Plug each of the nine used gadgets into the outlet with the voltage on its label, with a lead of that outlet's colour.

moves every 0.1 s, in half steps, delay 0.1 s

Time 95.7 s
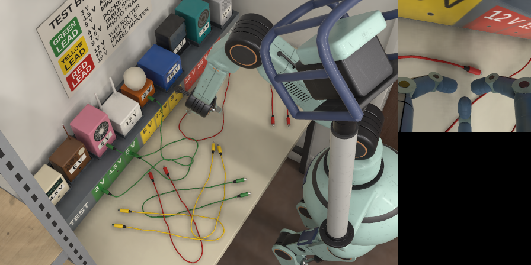C558 R480873519500582557586471541019t500481631i514508631m486508631e515744470

R501500502500502500500
R495502504501512502500m498501501
R493504508501524502500
R491504509500530500500
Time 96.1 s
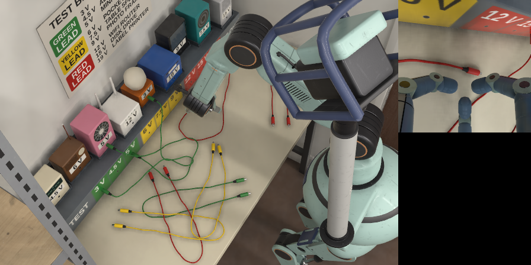C558 R480873520503582558589472536021t500481632i516510632m484510632e515744470

R491504509501530502500
R491504509501530502500
R491504509501530502500
R489504510501530502500
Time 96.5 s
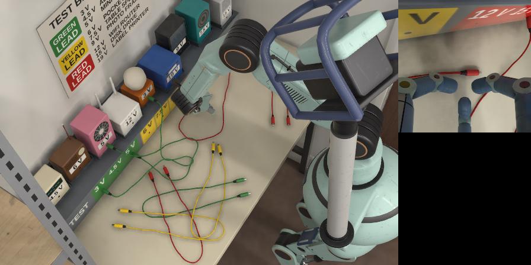C558 R478874521515582555595473514022t500481632i516510632m484509632e512749471

R491504509501528502500
R496502506500516500500
R499500503500506500500
hold
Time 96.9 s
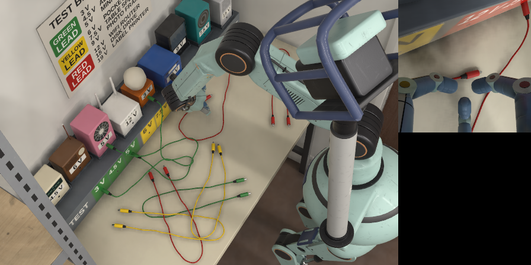C558 R477875523523582552596473499022t500481632i516510632m484509632e509753472

hold
R509514524
R517530545
R513536536
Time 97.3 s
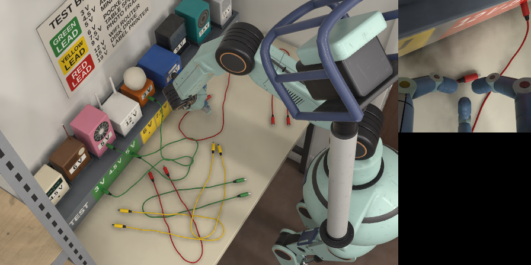C558 R478877526523582553596473498022t500481632i516510632m484509632e509754473

R503530512
R500518500
hold
hold
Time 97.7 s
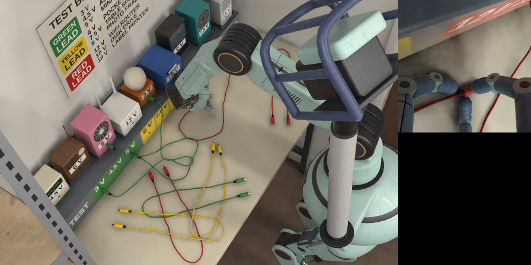C558 R479882529524582553596473498021t500481632i516510632m485510632e508758477

hold
R500506500m498499501
R501510502
R501510502m497499502
R501512502t500505501i496497501m501497502
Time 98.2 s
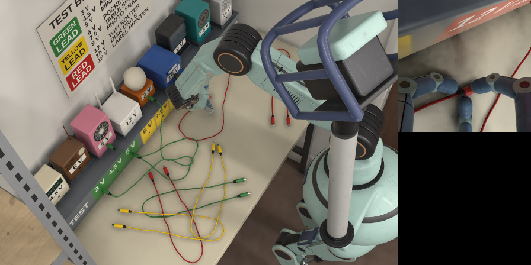C558 R479882529523582552596473498021t500481632i516510632m486510631e508758477

Rm502497501
Rt500505500i496497500
Rt500505500i495497500m502495501
Rt500505500i495497500m502495501
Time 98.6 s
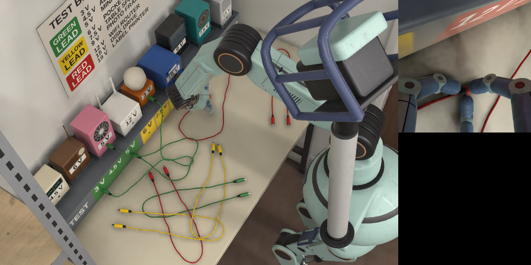C558 R479882529523582552596474498014t500486633i513507633m488511632e508759477

Ri499500500
Rt500501499i497499498m500496499
Rt500503498i493498496m504494497
Rt500505496i490496494m506493495
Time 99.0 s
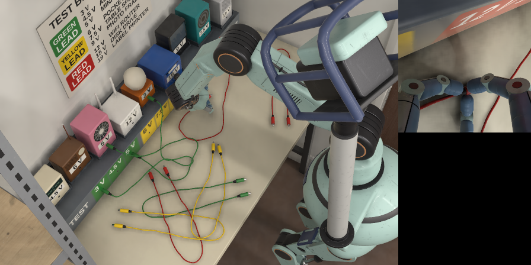C558 R479882529524582552596473498010t500489633i512505634m489510633e508759477

Rt500506496i490496494m507492495
R502508504
R502498504
R502486504
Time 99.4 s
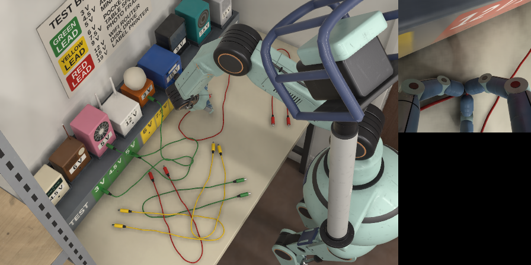C558 R479882529524582552596473498007t500490632i510502631m489510633e508758477

R504478500
R507472497t500502498i496501499m506495495
R508466494t500502499i498500500m503497498
R508462494i497500499m503496497
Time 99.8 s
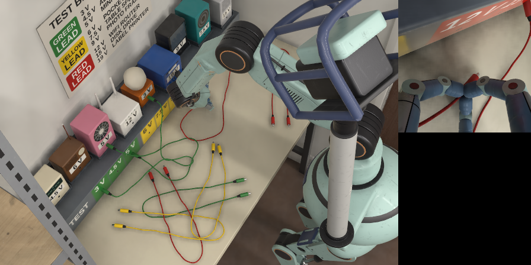C558 R480878529523582552596474498002t500491631i507503630m491507632e510755476

R505476496t500503499m504496497
Ri497499499
R500500500
hold
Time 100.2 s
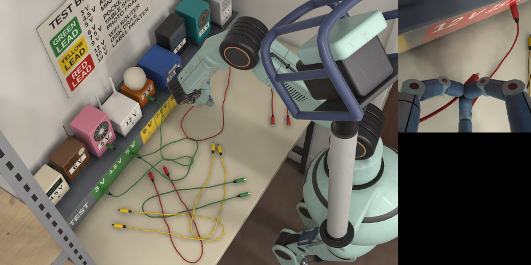C558 R481873528523582553596474499002t500491632i506503631m491507632e512751475

R500498500500498500500
R501488497503484501500
R499476494504470500500
R498472492506464499500
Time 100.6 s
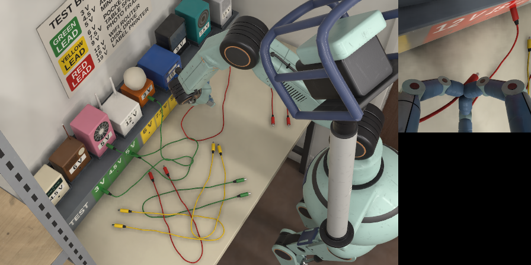C558 R481872528520581554596474503002t500491632i506503631m491507632e513749474

R498474492507466501500
R497476490508464503500
R498476492507464501500
R498478492505464502500
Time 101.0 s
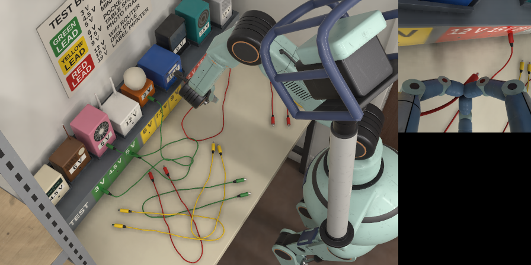C558 R480866526504578562592474527002t500491632i506503631m491507632e518741471

R498478492506466504500
R500478491506466504500
R500480491504464505500
R498480492504464505500
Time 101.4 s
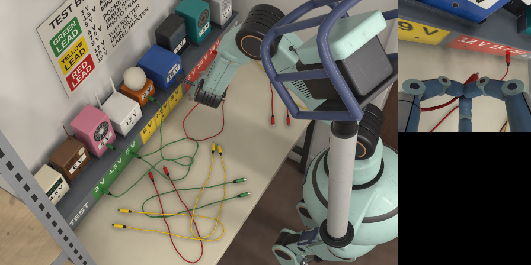C558 R480861524486575564583473550002t500491632i506503631m491507632e523735470

R498480492506464504500
R498480492504464505500
R497480493504464505500
R495480494504464505500t500504497i496498498m505496496
